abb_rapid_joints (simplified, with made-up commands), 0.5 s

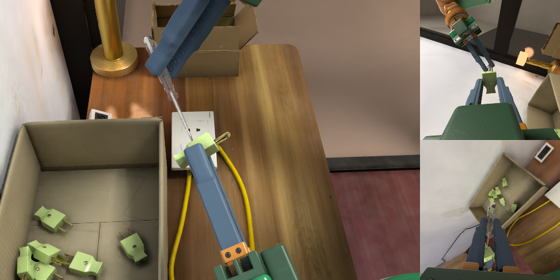R joints 95 47 -52 105 83 -97 -69, 442 -143 303, 56 26 -79, -63 -48 -61, 12. L joints 15 -2 -4 102 96 -61 -138, 411 -45 262, 32 -90 31, -22 -39 -89, 25. Torso joints 415. Camera 423 257 642, -4 -66 -75, -100 5 1
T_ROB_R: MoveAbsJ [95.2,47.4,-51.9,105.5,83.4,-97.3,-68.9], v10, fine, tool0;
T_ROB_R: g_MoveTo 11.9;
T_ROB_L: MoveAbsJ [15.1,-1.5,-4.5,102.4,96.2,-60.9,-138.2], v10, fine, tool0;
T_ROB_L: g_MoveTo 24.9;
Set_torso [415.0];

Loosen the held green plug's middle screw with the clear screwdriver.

T_ROB_R: MoveAbsJ [95.1,47.7,-51.8,105.7,83.7,-97.3,-68.9], v10, fine, tool0;
T_ROB_R: g_MoveTo 0.3;
T_ROB_L: MoveAbsJ [15.4,0.9,-6.7,102.4,98.2,-58.3,-84.0], v20, fine, tool0;
T_ROB_L: g_MoveTo 0.0;
